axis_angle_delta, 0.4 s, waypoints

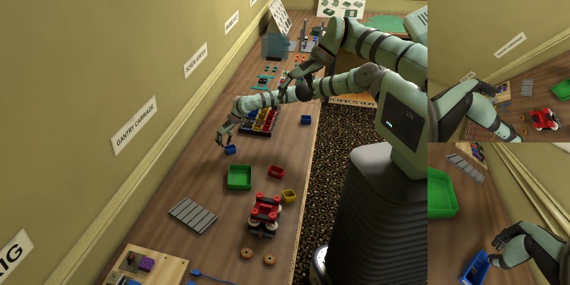R 601 -427 64, 0 0 -100, 98 18 0, 16, tips 12 25 105, 20 53 105, 5 54 105. L 468 -10 514, 0 1 -100, -100 0 0, 81, tips 13 10 103, 18 -89 104, 3 -90 105. Base. Camera 848 788 985, -13 -80 -59, -98 19 -4

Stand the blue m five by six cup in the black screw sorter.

right position: -0.1 0.0 -1.5; gripper: 1.6; thumb: 0.0 0.0 0.0; index: 0.0 0.1 0.0
left position: 0.0 0.0 0.0; rotation: 0.88 -0.48 -0.04 0.1
base: 0.0 0.0 0.0
